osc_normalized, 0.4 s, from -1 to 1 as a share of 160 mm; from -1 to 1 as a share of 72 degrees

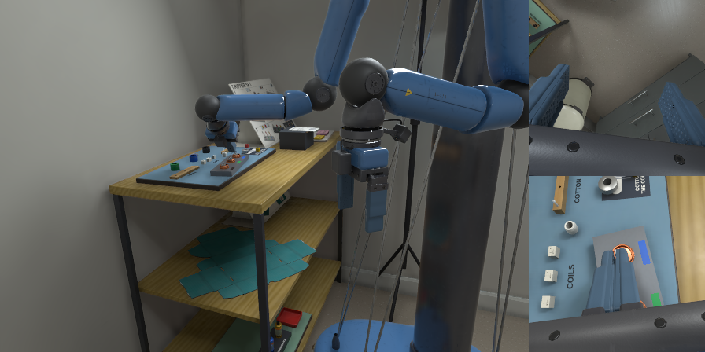R 414 -434 933, -35 -65 -68, -88 48 -1, 1. L 287 216 939, 0 0 -100, 0 100 0, 94. Base. Camera 578 749 1200, -21 -93 -30, -97 24 -5

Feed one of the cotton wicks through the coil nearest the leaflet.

[-0.003, 0.038, -0.064, -0.026, 0.016, 0.034, 1.00, 0.000, 0.000, 0.000, 0.000, 0.000, 0.000, -1.00, 0.000, 0.000, 0.000]
